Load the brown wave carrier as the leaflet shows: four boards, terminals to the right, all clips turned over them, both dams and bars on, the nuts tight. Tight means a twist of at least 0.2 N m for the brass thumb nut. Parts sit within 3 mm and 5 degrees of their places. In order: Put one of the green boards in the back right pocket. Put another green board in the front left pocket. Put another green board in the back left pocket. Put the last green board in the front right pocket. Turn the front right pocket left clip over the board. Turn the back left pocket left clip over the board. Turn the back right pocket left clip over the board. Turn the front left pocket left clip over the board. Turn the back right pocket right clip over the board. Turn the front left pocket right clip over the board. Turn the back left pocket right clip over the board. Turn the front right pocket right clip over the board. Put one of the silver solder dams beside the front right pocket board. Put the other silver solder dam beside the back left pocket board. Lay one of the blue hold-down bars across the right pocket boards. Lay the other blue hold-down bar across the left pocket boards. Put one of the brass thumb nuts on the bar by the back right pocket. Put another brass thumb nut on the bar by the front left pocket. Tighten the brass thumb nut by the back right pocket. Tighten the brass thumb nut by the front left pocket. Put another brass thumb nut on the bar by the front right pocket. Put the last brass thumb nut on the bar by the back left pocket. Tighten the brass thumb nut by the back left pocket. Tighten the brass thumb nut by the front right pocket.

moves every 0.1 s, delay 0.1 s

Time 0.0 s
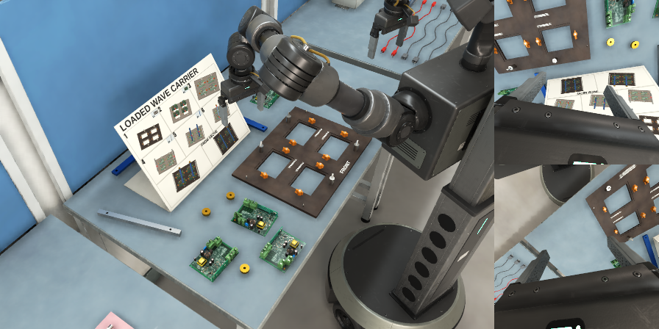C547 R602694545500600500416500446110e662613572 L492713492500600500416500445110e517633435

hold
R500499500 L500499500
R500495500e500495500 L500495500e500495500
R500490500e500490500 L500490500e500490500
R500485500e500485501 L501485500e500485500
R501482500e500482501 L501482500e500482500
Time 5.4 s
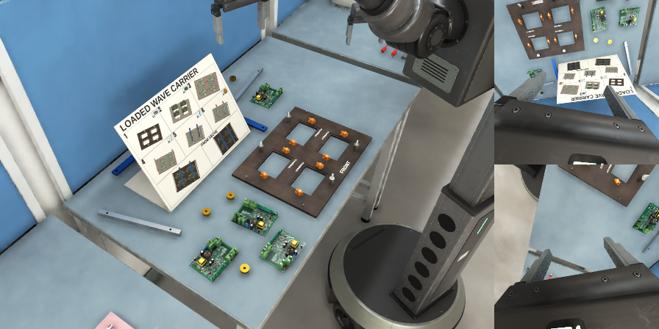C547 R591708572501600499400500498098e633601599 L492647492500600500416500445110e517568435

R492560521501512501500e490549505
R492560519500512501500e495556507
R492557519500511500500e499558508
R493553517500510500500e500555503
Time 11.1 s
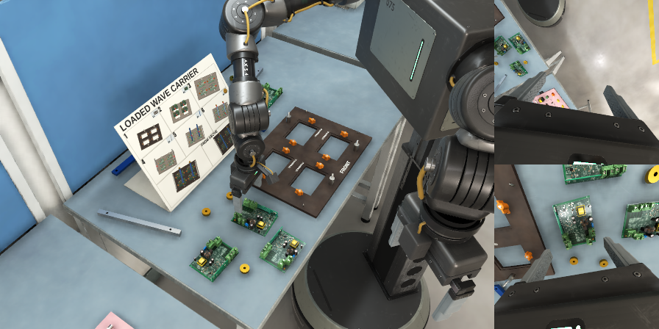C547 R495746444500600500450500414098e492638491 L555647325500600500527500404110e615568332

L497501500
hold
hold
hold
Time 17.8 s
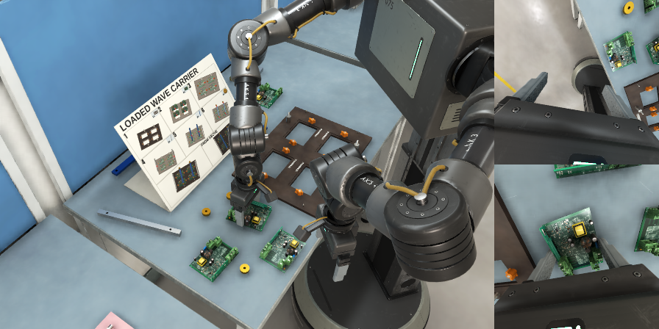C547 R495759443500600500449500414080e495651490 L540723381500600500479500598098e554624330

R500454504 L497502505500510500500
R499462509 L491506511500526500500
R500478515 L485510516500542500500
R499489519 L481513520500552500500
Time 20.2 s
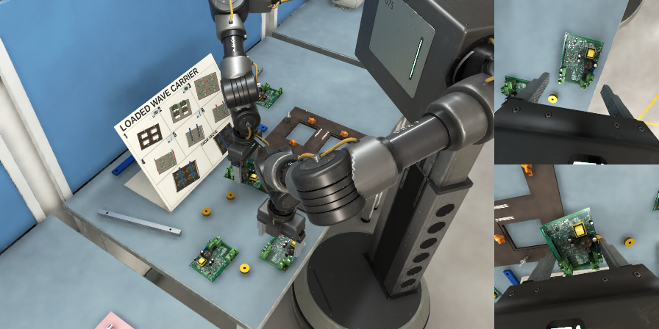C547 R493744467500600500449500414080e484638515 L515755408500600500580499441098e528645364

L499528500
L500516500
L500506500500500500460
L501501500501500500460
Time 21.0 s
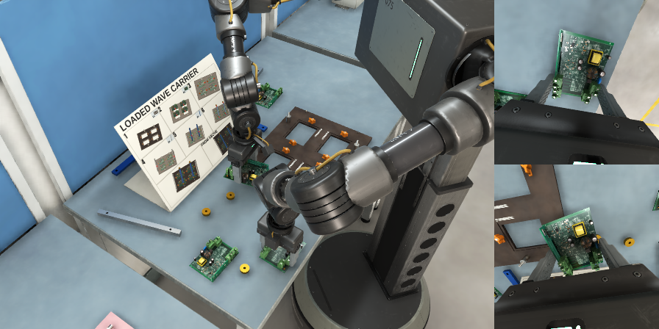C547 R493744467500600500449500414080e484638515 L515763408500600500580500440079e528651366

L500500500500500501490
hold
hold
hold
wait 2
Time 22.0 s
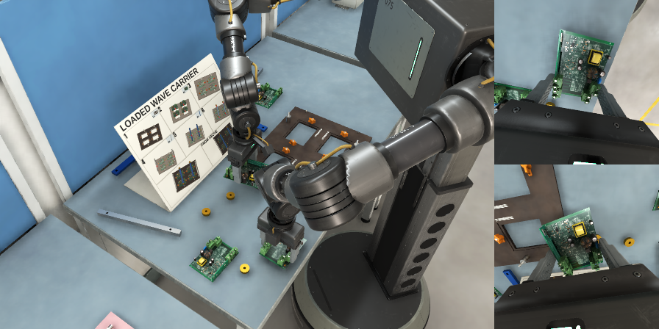C547 R494744467500600500449500414080e484638515 L515755408500600500581500442079e528644364

R508500504499505500500 L512464504501474499500
R512500506499508500500 L520477507501458499500
R514499508499510500500 L525492509501449500500
R515499507499510500500 L525499509501447500500e504512498
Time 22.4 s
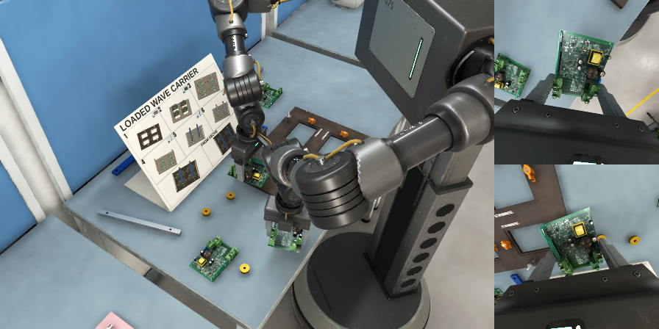C547 R498744469500600499441499419080e484639518 L522744410500600501599500488079e529640360

R516500505500511499500 L524502510501446500500
R516500503500511499500 L523500512500447500500
R515500502500511500500 L524499514500447500500
R516500502500512500500 L524499515500446500500
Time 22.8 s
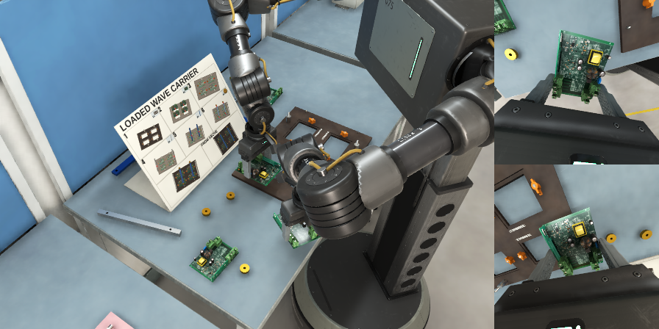C547 R504744471500600499430499429080e484641519 L531744415499600501581500559079e530646361

R517500502501512500500 L524500514500446500500e495511516
R516500502501512500500 L523501514499447499500
R516500502500512500500 L523500514500447499500
R516500502500512500500 L524500514500446499500
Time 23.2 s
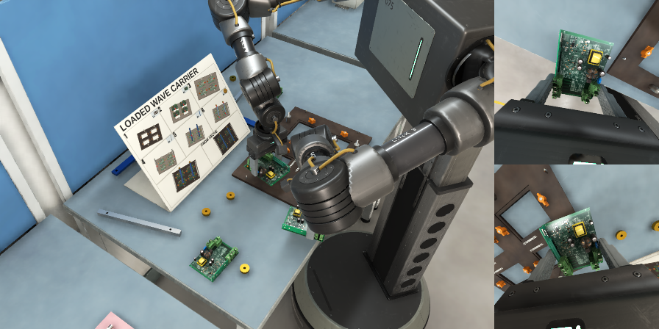C547 R510744471500600499418500443080e485644518 L541745421499600500519500598079e528651367

R516500502500511500500 L524500514500447500500e490502526
R516500501501512500500 L524500514500447500500e488498530
R516501502500512500500 L523500514500447500500
R516501502500512500500 L524500515500446499500
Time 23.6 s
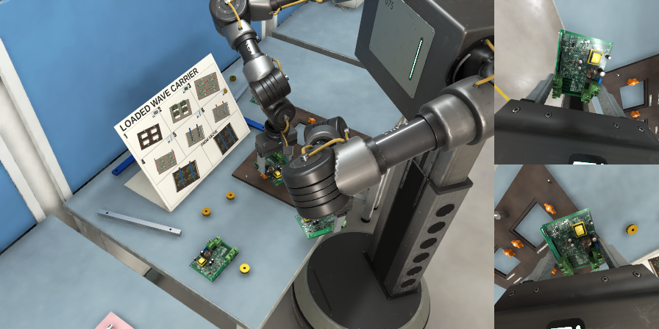C547 R517744472500600499410500457080e486646516 L551745426499600500447500585079e524652377

R516501502500512500500 L524500514500446499500e491500535
R516500501501512500500 L524499514500447500500e490497539
R516501502501511500500 L522500514500448500500e493501536
R515503502500510500500 L521502513500452500500
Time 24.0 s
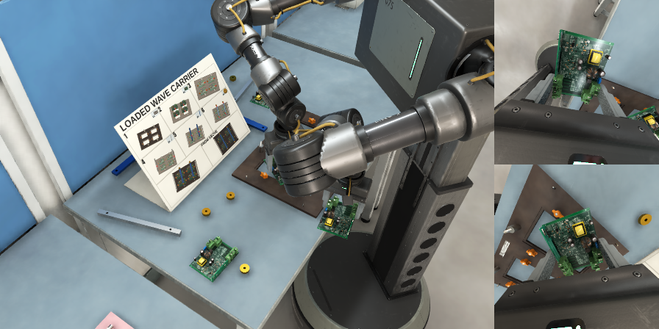C547 R523745473500600500404500472080e487649513 L560745432500600500404500527079e521653391

R512504501500509500500 L518504510500460500500
R509504501500507500500 L513504508500470500500
R505503500 L507503504500484500500
L502501501500494500500
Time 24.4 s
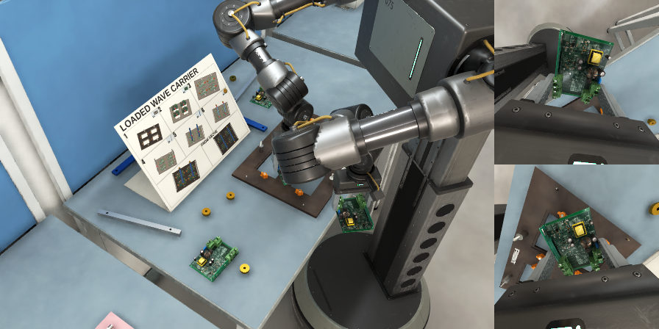C547 R527746473500600500402500482080e488652512 L565746435500600499401500484079e522657399

L500500500
hold
hold
B500500497
B501500489
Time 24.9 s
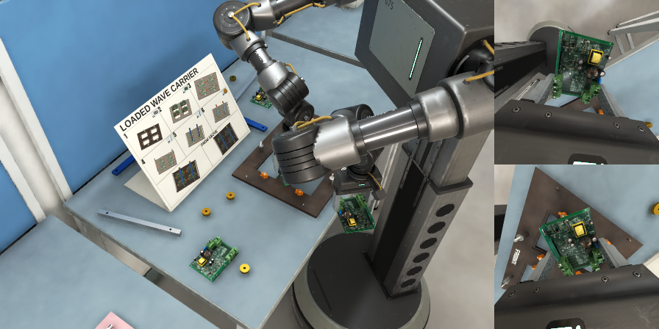C547 R527746473500600500402500482080e488652512 L565746435500600499401500483079e521657399

B502500477
B503500465
R499500502 B503500454
B504500444
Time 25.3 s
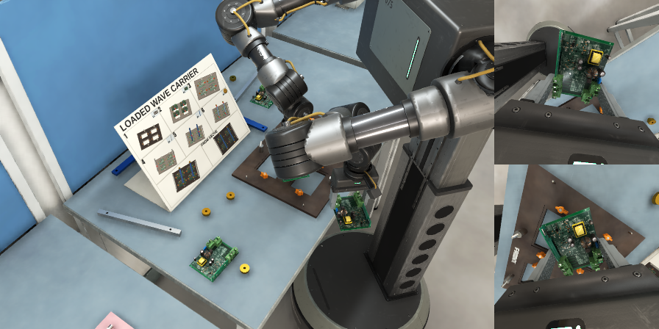C547 R526746479500600500401500489080e491652522 L562746438500600500400500491079e514657407

L500499501 B504500435
R501499501500501500500 L500499501 B505500427
B505500422
B505500419
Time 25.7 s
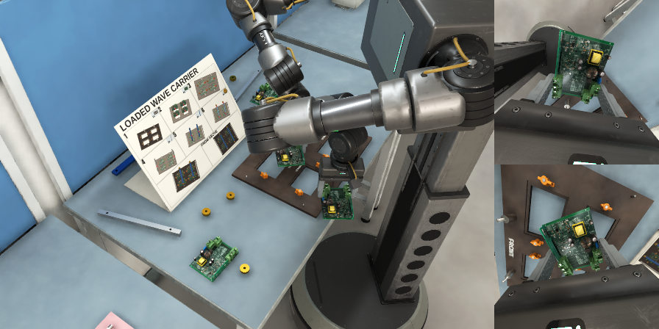C547 R527746495500600500400500509080e501652545 L554746448500600500400500510079e501657427

B505499417
B506499418
B506500421
B505500425
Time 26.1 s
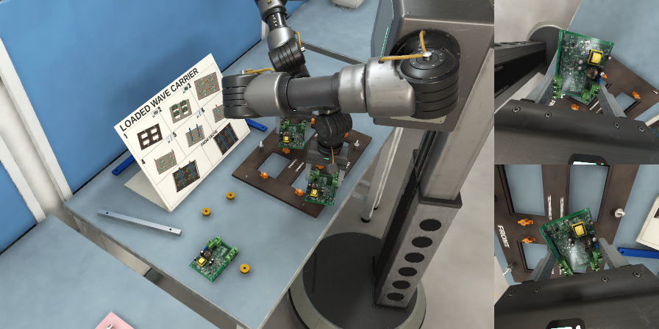C547 R532746514500600500405500532080e519652569 L548746462500600500405500533079e491657454

B505500430
B504500437
B504500446
B503500457
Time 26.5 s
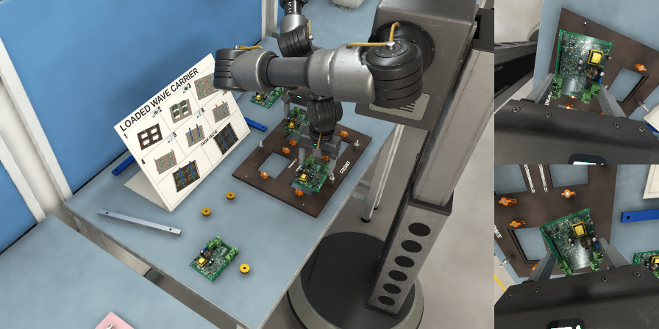C547 R540746528500600500413500550080e536652583 L545746474500600500414500550079e488657476

B502500470
R499500498 B501500482
L500500498
R499499498500499500500
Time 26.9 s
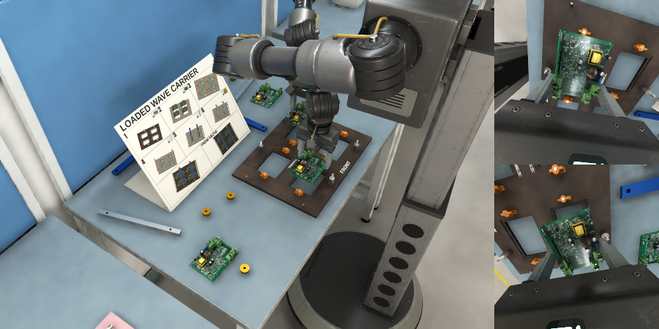C547 R544746533500600500417500556080e542652588 L545746479499600500418500557079e488657483

hold
hold
hold
R502500502 L501499502
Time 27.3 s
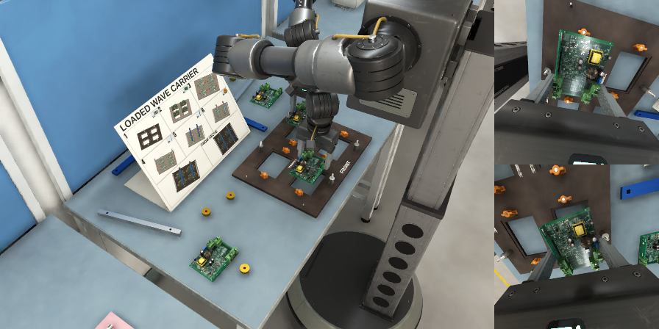C547 R543746532500600500417500556080e542651587 L545746479500600500418500557079e488657483

R504499503500501500500 L502499503500501500500
hold
hold
hold
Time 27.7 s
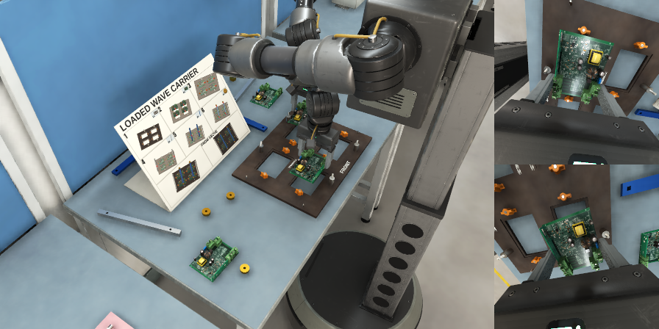C547 R544746533500600500417500556080e543651588 L545746479499600500418500558079e488657484

hold
L500514500
L500528500
L500531499
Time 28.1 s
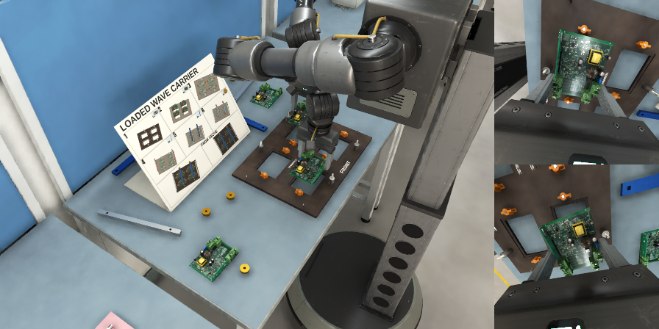C547 R544746533500600500417500556080e543651588 L545752480500600499418500558079e488662480

L499524499
L499517500
L500512500
L501508500
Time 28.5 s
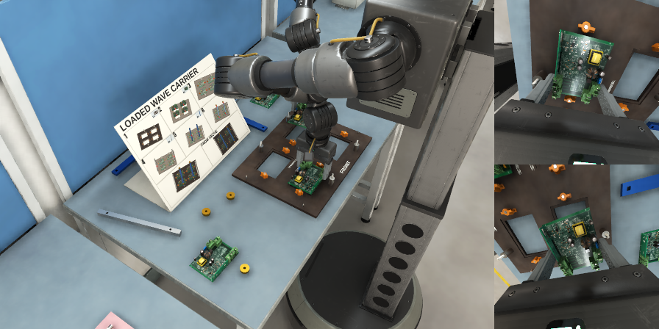C547 R544746533500600500417500556080e543651588 L545760479500600500418500558079e488668476

L501505500
L500503500
L500502500
L500501500
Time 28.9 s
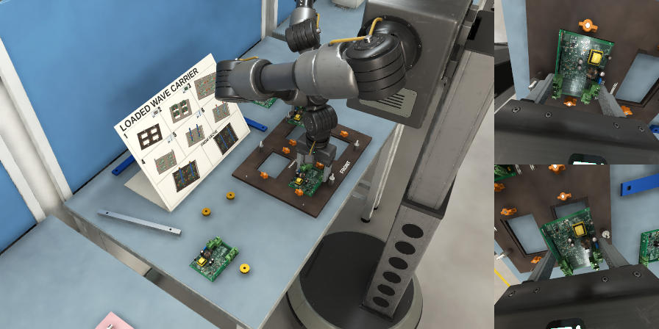C547 R544746533500600500417500556080e543651588 L545761479499600500418500558079e488670475

hold
hold
L500500500500500500510
L500500500500500500508
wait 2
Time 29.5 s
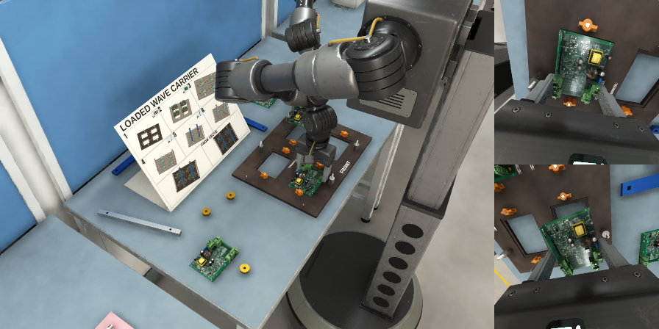C547 R544746533500600500417500556080e543651588 L545762479499600500418500558088e488670474

hold
hold
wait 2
R499500498500502500500 L500492499
R497500495500503500500 L500484499
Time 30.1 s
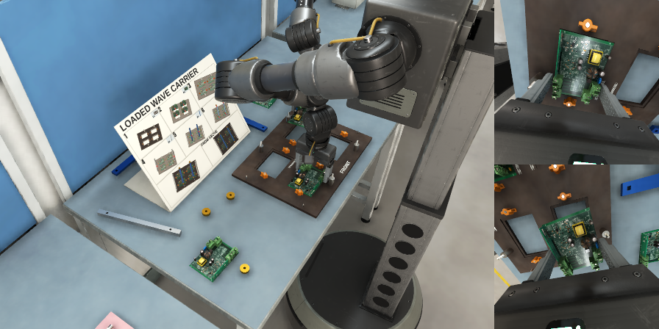C547 R544746533500600500418500557080e543652588 L545761479500600500418500558087e488669475

R495500492500505500500 L500475500
R494500491500506500500 L500471500
R495500492500506500500 L500473500e500475518
R496501493500505500500 L500479500
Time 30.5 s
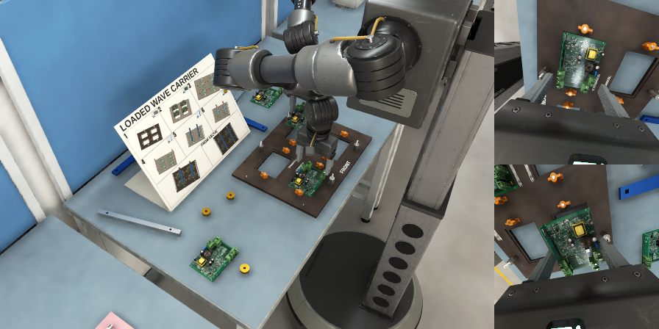C547 R542746530500600500422500563080e541652585 L545750479500600500418500558087e488661481

L500488500
L500495500
hold
hold
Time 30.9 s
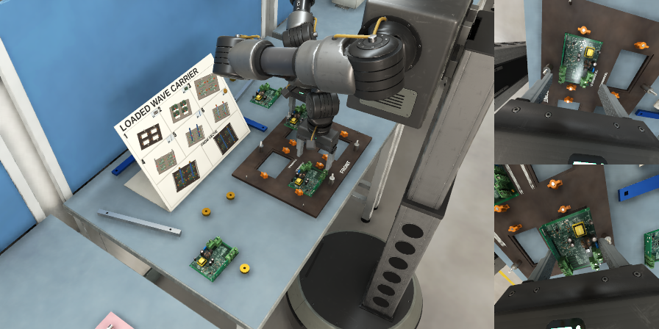C547 R541746529500600500424500565080e540653584 L545747479500600500418500558087e488658483

R500513500
R500526501500501500500
R501530501
R500524500
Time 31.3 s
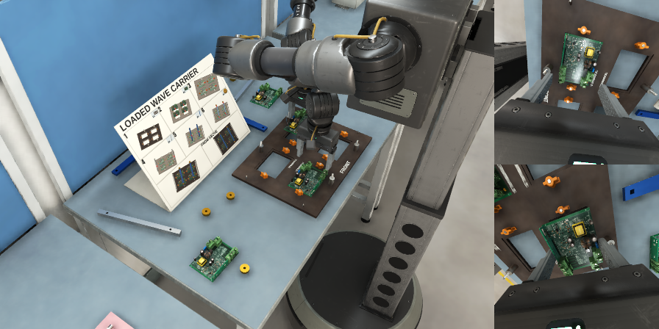C547 R541754529501600500425500566080e543659584 L545747479500600500418500558087e488658483

R500517500
R500512500
R500508500
R500505499
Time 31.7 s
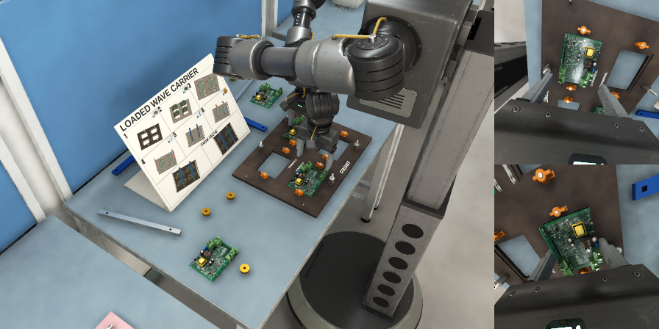C547 R541760529500600500424500565080e544663583 L545747479500600500418500558087e488658483

R500503499
R500502500
hold
hold
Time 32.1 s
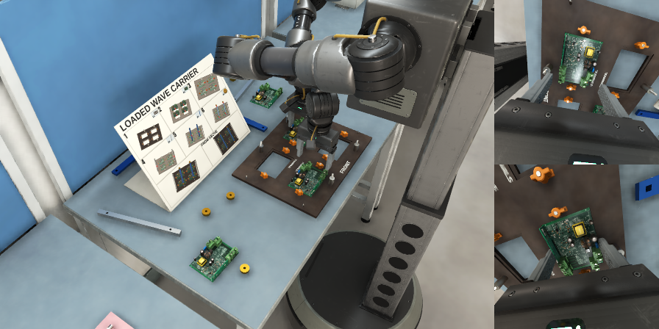C547 R541761529500600500425500566080e545664583 L545747479500600500418500558087e488658483

hold
R500500500500500500510
R500500500500500500507
hold
hold
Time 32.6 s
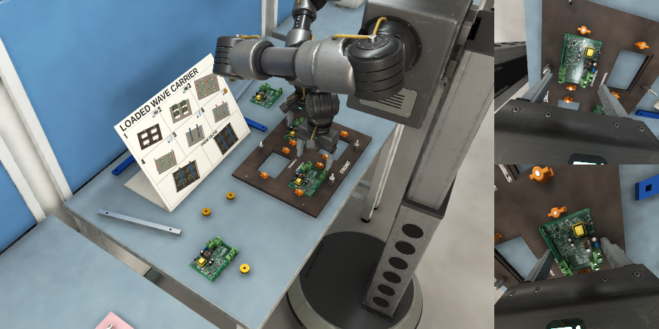C547 R541761529500600500425500566087e545664583 L545747479500600500418500558087e488658483

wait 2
R500489500 L500500500500500500511
R500477500 L499500499
R498463503 L496499495
R496457509500499500500 L489498489
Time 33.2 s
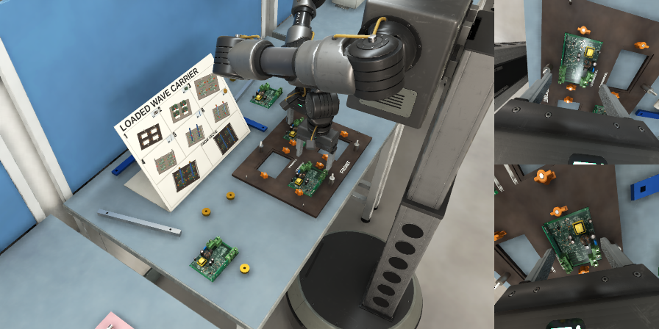C547 R541755529500600500425500566087e543658585 L545747479500600500418500558098e487658482

R490462520500498500500 L475497476
R486474531500497499511 L462496463
R483485536500497499500e512475527 L455495455500501499500
R482490538500497500500e515479527 L454495453
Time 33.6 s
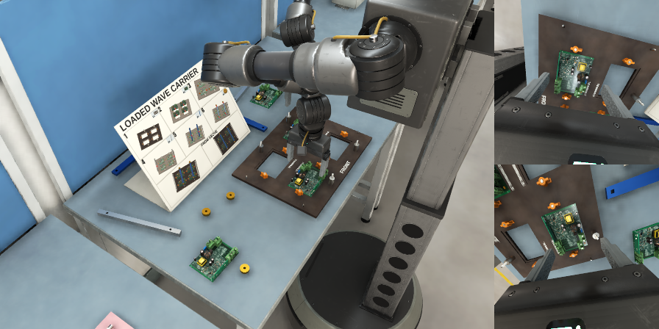C547 R537742538500600499422500563087e545646594 L534745468500600500418500558098e473655461

R483494536500497500500 L455495454500501500500
R483495537500497500500 L455496454
R483497537500497500500 L456496456500501500500e496485385
R483499538501497500500 L454497455e510484385
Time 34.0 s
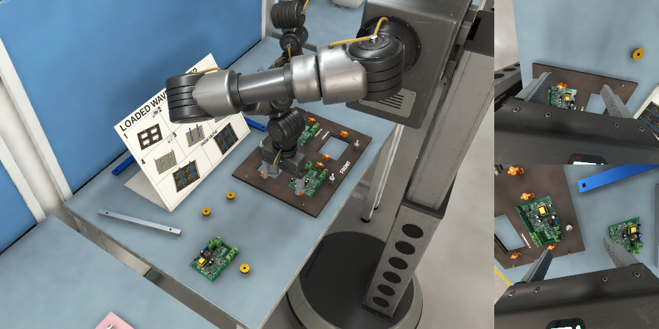C547 R530739553500600499420501560098e552640604 L515744450500600499419500559098e465649418

R483501537501496500500 L454497454500501500500e519480396
R482502537500496501500 L453498454e525477411
R483504537500497501500 L454499454501501500500e531478425
R484505537500497500500 L456500456e530480441
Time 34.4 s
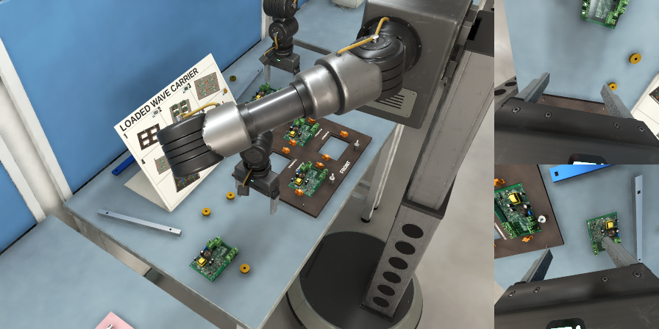C547 R523740568500600500417500556098e557638609 L496743431501600500420501560098e474640380

R484507536500497500500 L457501458500502501500e527486456
R485510533500497500500 L461504461
R488513525 L469508469
R492513517 L479510479
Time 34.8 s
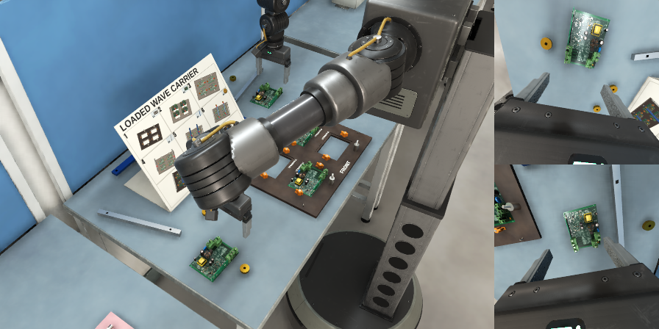C547 R517743582501600500415501552098e558639610 L479744415500600500421500561098e483636366

R496509509500499501500 L489508490
R499504504
hold
L501499500500500500500
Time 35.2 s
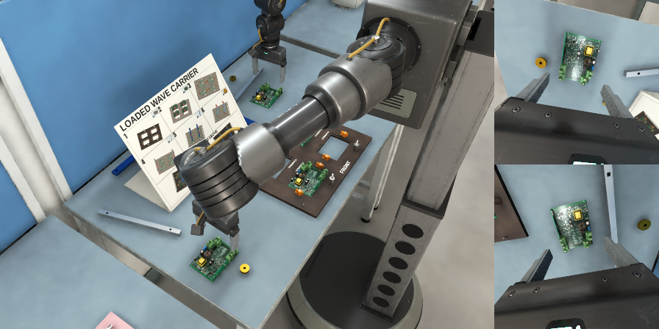C547 R515746586500600500414500551098e558641610 L475746411500600500421500561098e484637365

hold
hold
R502518501500501500500 L500519500
R503536502 L500536499
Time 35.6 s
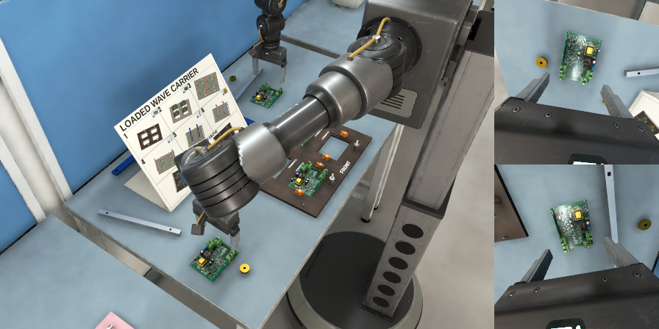C547 R515747585500600500414500551098e558642610 L475747411500600500421500561098e484638366

R504543502 L500542499
R500534501 L499534500
R500522500 L500522500e495510510
R501510500501500500460 L501510499500500500460
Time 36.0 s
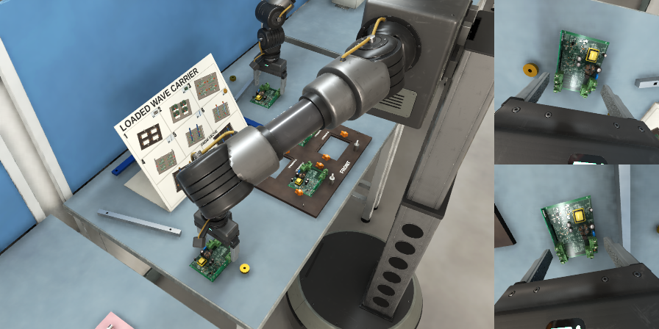C547 R516762586500600500415500552098e558652606 L475762411500600500421500561098e481645371

R501502500500500500460 L501502500500500501460
R501501500500500500460 L502501500500500500460
R500500500500500500460 L501500500500499500460
R500500500500500500490 L500500500500499500490
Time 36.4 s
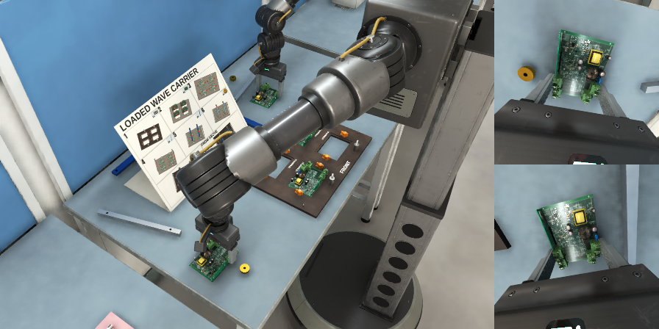C547 R516763586500600500415500552079e557653606 L475763411500600500421500561079e481645372

R500500500500500500490 L500500500500500500490
R500500500500500500490 L500500500500500500490
hold
hold
hold
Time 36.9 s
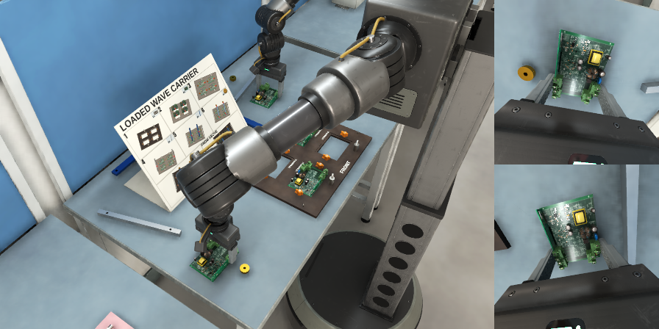C547 R516763586500600500415500552079e557653606 L475763411500600500420500561079e481645372

hold
R500488500 L500488500
R500475500 L500475500
R501458499 L501459501
R505451495 L504451506
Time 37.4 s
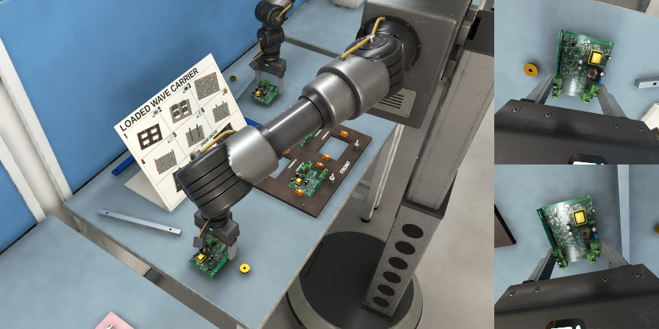C547 R516755586500600500414500552079e558647609 L475755411500600500420500561079e482641368

R515455481500501500500 L512455524
R527468466 L522467543e480491524
R534481456 L527480555e468498545
R535488454500501499500 L528488559500499499500
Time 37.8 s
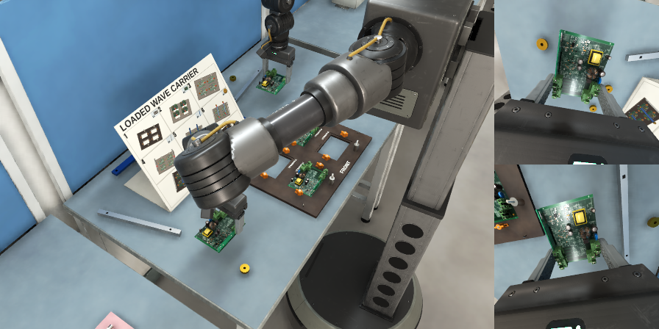C547 R525740574500600500415499553079e560638612 L483740425500600500420500560079e477636374

R538494451e489502491 L530493561
R538496451e484506485 L531496560500499500500
R538498451500501500500e480509480 L531498559500499500500
R537500452e476513473 L530500559
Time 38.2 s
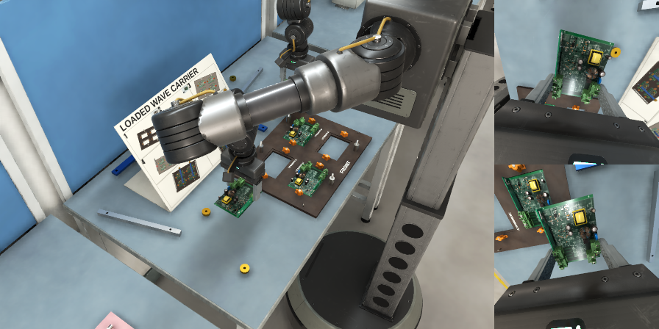C547 R540738555500600501416500554079e554641606 L495738449500600500419500559079e465640404

R537502451499501500500e473515466 L530501559
R538503451499501499500e471519458 L530502560500499500500
R537504452e467515447 L531504559
R537506452500501499500e464511436 L530506558500499500500
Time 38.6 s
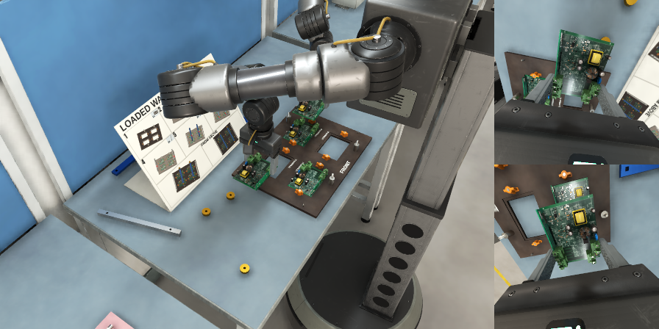C547 R555739535500600500416500555079e542647590 L507739473500600500419500558079e464644439

R535508454 L529508556500499500500
R533511458500501500500 L526510551
R525513467500501500500 L521513539501499500500
R518514477 L515514528
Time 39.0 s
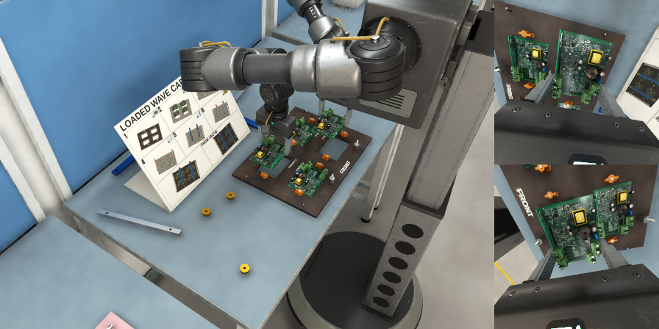C547 R568744518500600500417500556079e533655564 L518744494500600500418500557079e472650462

R508509489 L507509513
L501503505500500500500
L499500500
hold
